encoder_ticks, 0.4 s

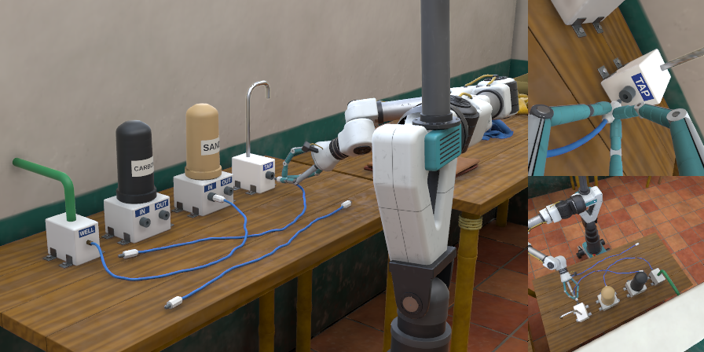R joints 110 93 -116 121 -146 40 -58, 597 -440 58, 84 -8 -54, 18 -89 42, 6, tips 0 -13 197, 1 1 194, -12 7 198. Torso joints 290. Camera -509 1387 758, 51 -80 -31, -84 -54 0
3294,3105,731,3428,392,2499,1384,6,0,-13,197,1,1,194,-12,7,198,290

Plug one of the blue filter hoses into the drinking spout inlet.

3293,3113,732,3439,384,2502,1388,0,0,-3,194,-7,-3,190,1,-7,191,290
